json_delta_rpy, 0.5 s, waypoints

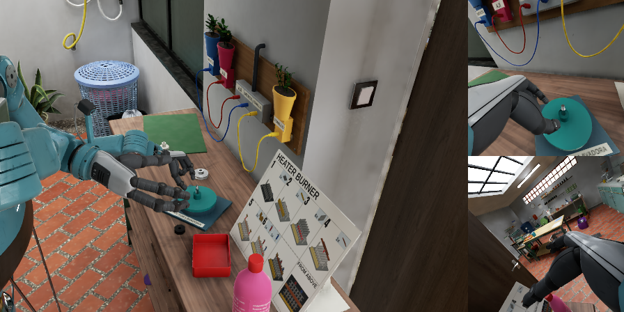R 507 -108 449, 92 30 -25, 31 -95 -3, 96, tips 15 -12 123, 21 106 124, 4 106 125. L 512 358 99, 45 -21 -87, -43 -90 -1, 26, tips 15 -18 124, 15 -75 125, 6 -43 74. Base. Camera 559 -697 877, 7 84 -54, 100 -6 5

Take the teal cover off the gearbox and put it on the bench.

{"right": {"position": {"x": 0.2, "y": 0.2, "z": 0.1}}, "left": {"position": {"x": 26.9, "y": -12.7, "z": -35.1}, "rotation": {"roll": -0.1, "pitch": 0.0, "yaw": 0.0}, "thumb": {"thumb_x": -0.5, "thumb_y": -0.3, "thumb_z": 0.7}, "index": {"index_x": -0.1, "index_y": 0.3, "index_z": 0.0}, "middle": {"middle_x": -0.7, "middle_y": -0.5, "middle_z": -0.6}}}
